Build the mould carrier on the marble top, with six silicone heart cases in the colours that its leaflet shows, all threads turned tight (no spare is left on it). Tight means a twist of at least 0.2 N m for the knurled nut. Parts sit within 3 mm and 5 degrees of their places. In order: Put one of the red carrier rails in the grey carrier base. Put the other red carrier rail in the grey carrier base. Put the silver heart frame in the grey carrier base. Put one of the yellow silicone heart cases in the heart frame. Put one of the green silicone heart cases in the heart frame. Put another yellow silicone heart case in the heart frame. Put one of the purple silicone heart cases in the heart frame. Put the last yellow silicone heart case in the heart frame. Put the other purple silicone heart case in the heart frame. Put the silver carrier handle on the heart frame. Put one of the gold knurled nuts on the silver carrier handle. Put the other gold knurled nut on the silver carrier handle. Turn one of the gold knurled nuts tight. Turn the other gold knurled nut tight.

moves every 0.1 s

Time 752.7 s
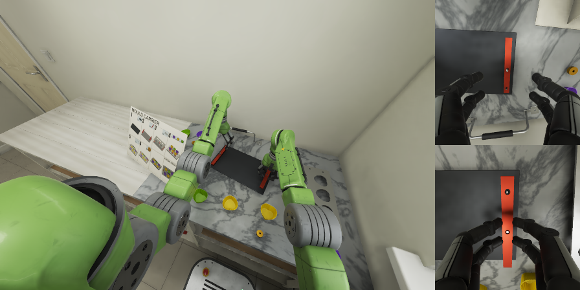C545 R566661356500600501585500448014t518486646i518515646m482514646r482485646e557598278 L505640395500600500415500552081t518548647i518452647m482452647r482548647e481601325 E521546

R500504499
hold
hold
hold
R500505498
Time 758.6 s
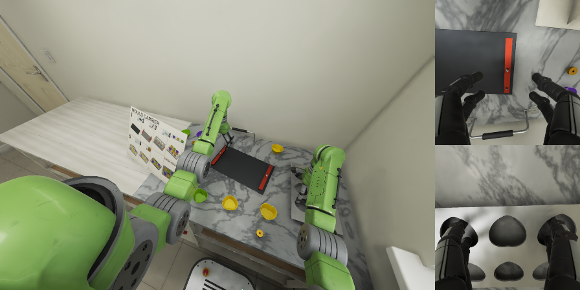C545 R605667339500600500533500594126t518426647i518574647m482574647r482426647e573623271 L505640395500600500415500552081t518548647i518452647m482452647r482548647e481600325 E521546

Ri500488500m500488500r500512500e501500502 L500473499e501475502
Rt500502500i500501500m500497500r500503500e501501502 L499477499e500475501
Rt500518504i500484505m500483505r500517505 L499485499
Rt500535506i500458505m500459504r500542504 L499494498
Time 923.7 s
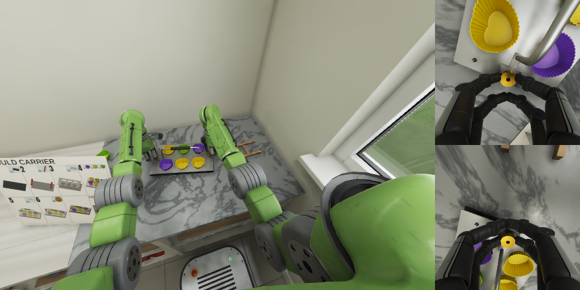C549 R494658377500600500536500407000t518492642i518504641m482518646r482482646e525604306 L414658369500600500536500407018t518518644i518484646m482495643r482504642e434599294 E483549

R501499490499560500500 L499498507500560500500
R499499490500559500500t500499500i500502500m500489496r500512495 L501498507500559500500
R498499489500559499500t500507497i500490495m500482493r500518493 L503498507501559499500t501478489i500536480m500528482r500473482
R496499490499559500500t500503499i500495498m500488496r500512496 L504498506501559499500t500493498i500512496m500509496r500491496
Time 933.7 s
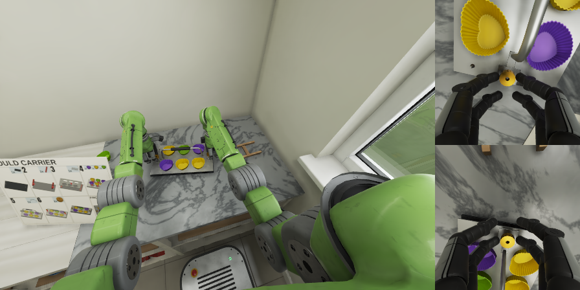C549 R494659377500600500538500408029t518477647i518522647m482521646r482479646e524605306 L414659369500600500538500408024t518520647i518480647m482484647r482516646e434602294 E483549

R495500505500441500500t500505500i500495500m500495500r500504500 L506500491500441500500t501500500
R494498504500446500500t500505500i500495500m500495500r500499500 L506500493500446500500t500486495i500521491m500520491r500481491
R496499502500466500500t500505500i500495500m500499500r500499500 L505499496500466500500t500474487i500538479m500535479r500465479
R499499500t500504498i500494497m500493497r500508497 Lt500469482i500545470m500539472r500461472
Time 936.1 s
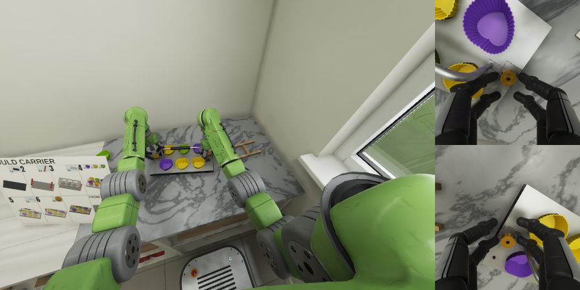C549 R493658371500600500417500445030t518477646i518523647m482523647r482477646e524611302 L416658374500600500416500445032t519524647i518476647m482480646r482520646e434601299 E483549

R504500503500463500500 L496499494500462500500r500503501
R505499506500447500500 L494499492500446500500e497499497
R505499507500442500500 L495499490500442500500m500499500
R503499508501441500500 L498499490500441500500
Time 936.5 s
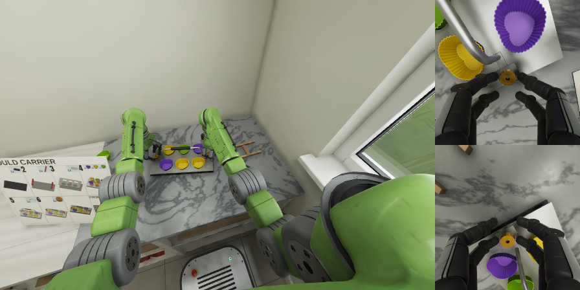C549 R494659374500600500466500406030t518477646i518523647m482523647r482477646e525608304 L414658372500600500466500406030t519523647i518477647m482478647r482523647e433601297 E483549

R502500507501441500500i500499500 L500500489500441500500t500499500i500501500m500501500r500499500
R500498507501441500500t500505500i500495500m500495500r500504500 L502499490500440500500t500495500i500505500m500505500r500495500
R498499507500441500500 L503499490500441500500t500495500
R495498507500441500500i500495500m500495500r500504500 L505499491500441500500t500495500i500505500m500505500r500495500e502498495
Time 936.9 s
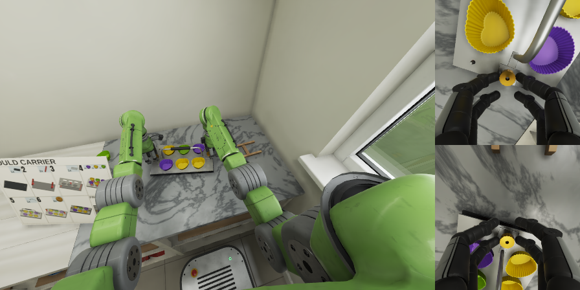C549 R494659377500600500547500412023t518481646i518520647m482520647r482479646e524603306 L414658369500600500548500412024t519520647i518480647m482481647r482519647e434600294 E483549

R494499506500441500500t500505500i500495500m500495500r500505500 L507499492500441500500t500499500i500501500m500502500r500498500
R495499503501455500500t500504499i500494498m500493498r500506498 L506499495500455500500t500485494i500522491m500520492r500480492
R498500500501478500500t500514494i500479490m500477490r500522491 L503500497500478500500t500473486i500539478m500536479r500464479
R500499499t500523487i500466479m500463478r500536480 Lt500467481i500546469m500540472r500460472
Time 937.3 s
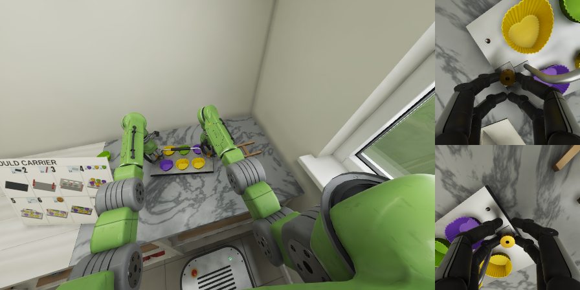C549 R492660379501600500589500455006t518488645i518510644m482518647r482481646e523600308 L416660367500600500589500455019t519517646i518482646m482495642r482505642e435600292 E483549

Rt500522487i500468479m500460475r500539477 Lt500470483i500542473m500528481r500472481
R502499498500514501500t500513493i500481489m500466481r500534482 L499498500500515500500t500470484i500542475m500527483r500473483
R505498495500537501500t500506497i500491496m500474488r500525489 L496498502500537500500t500471485i500541476m500526484r500474484
R506498493500553500500t500499500i500501501m500483494r500516494 L495498505500553500500i500540476
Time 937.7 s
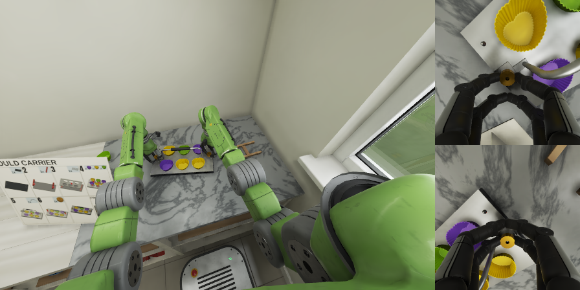C549 R493660378500600500577500436000t518492642i518503640m482517646r482482646e524602307 L415660367500600499577500436018t519517646i518482646m482495641r482505642e435600292 E483549

R506498492500559500500t500492502i500510504m500494498r500506498 L495498506500558500500t499472486i500540477m500525484r500475484
R504499491500559500500t500491503i500513505m500497499r500503499e501506499 L497498507501559499500t499473486i500539478m500524485r500476485e496504510
R502499490500559500500i500510503r500503499e500500499 L499498508501559499500t499474487i500538479m500523486r500477486e497504510
R500499490500559500500t500509497i500489495m500478491r500520492 L501498508500559500500t500474487i500537479
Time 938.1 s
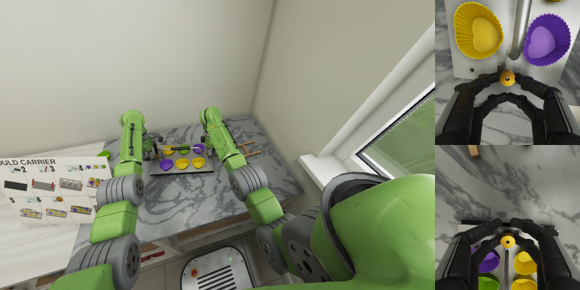C549 R494658375500600500505500400014t518483645i518514645m482519647r482481646e525604304 L414658370500600500505500400018t518517646i518482646m482495642r482505642e433601296 E483549

R499499490500560500500t500522489i500470482m500463480r500535481 L502498508500560500500t500475488i500535481m500521487r500479487
R497499491500559501500t500517491i500476486m500468483r500531484 L504498507500559500500t500488495i500518493m500511495r500489495
R496499492500559501500t500499499i500499499m500484492r500516493 L506498506501559500500t499500500i500501500m500501500r500499500
R498499495499530500500t500487504i500517506m500501499r500500499 L504498502501530500500t500501500i500499500m500499500r500501500
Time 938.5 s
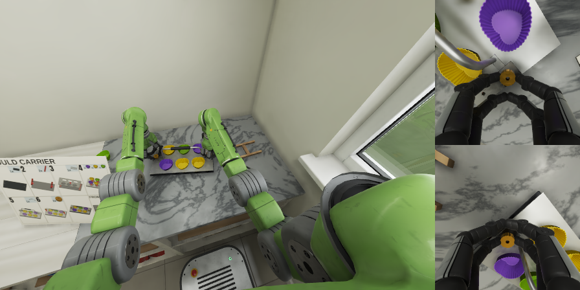C549 R493658372500600501429500430000t518491642i518503640m482517646r482482646e525608302 L415658374500600500429500429020t518518646i518482646m482494643r482506643e434601299 E483549

R502499500499485500500t500483505i500522507m500506501r500495501 L499499497500485500500t500501500i500499500m500499500r500501500
R505499505500453500500t500487504m500506501r500494501e500498506 L496500492500453500500t500501499i500498499m500499499r500501499
R505499507500442500500m500505501e500498508 L497499490500442500500t500502500i500497500m500498500r500502500e498501494
R503499507500441500500m500502500r500498500e499493508 L498500489500440500500t500503500i500496500m500497500r500503500e499503497
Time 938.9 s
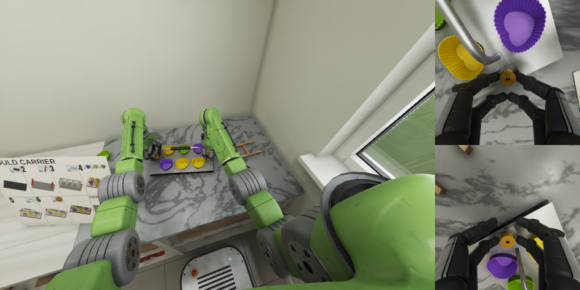C549 R494658374500600500466500406031t518476646i518523646m482523647r482477647e525608304 L414658372500600500466500406025t518521646i518479646m482492642r482508642e433601297 E483549

R501500507500441500500i500501500m500499500r500501500 L499500490500441500500t500501501i500499501m500494503r500506503
R499500508501441500500t500504500i500496500m500495500r500505500 L501500490500441500500t500496500i500504500m500494504r500506504
R498500507501440500500 L504500489500441500500
R496498507501440500500t500505500i500495500m500495500r500505500 L506499491500440500500t500494500i500506500
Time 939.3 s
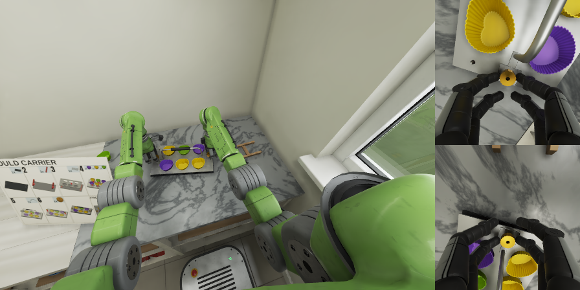C549 R494660377500600500547500412027t518479647i518522647m482521647r482480647e524605306 L414659369500600500547500412024t518520647i518480647m482486646r482514646e434602293 E483549

R495498505500441500500t500505500i500495500m500499500r500505500 L507499492500441500500t500499499i500502499
R495498503500456500500t500505500i500495500r500500499 L505499494500456500500t500486494i500522491m500520491r500480491
R498499501501478500500t500501500i500499500m500498499r500502499 L503499496500478500500t501474486i500537479m500535479r500465479
Rt500508497i500487495m500484494r500516494 Lt501470484i500542474m500536475r500463475
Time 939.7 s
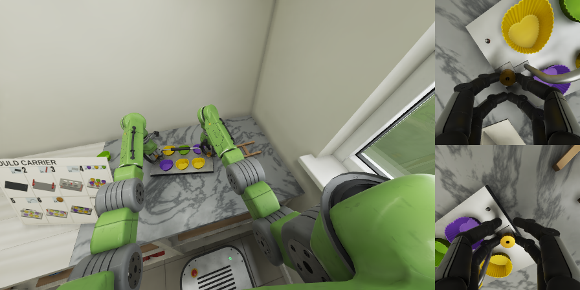C549 R492659379500600499589499454017t518484646i518517647m482520647r482480647e523601308 L416660367500600500589500454020t518518646i518482646m482494643r482506643e435601291 E483549

Rt500518491i500474486m500469485r500530486 Li500540476m500530480r500470480
R502499497500515501500t500526485i500463477m500458475r500542475 L499498500500514500500t500472486i500539477m500528482r500472482
R505499495500537501500t500518489i500475484m500460476r500540476 L496498503500537500500t499473486
R506498493500553500500t500510494i500485492m500468483r500532483 L495498505500553500500t499474487i500538479m500527483r500473483
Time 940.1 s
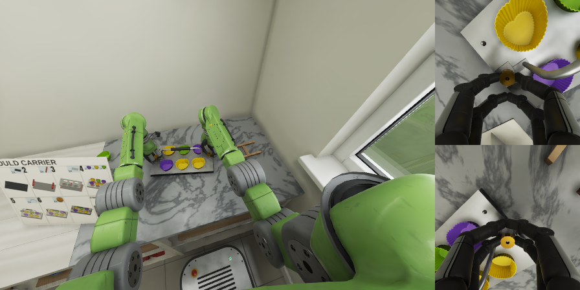C549 R493660379500600500577501436000t518493642i518503640m482517646r482483646e524603307 L415660367500600500577500436018t519517646i518482646m482495642r482505642e435601292 E483549

R505498491500559500500t500503498i500495498m500477490r500523490 L495498506500559500500i500537479m500526483r500474483
R504498490500559500500t500496501i500505502m500486495r500514495e502508496 L497498507500559500500t500475488i500536480m500526484r500474484
R502499490499559501500t500490503i500513505m500495499r500504499 L499498508500559500500m500525484r500475484
R500499490499559500500 L501498508500559499500
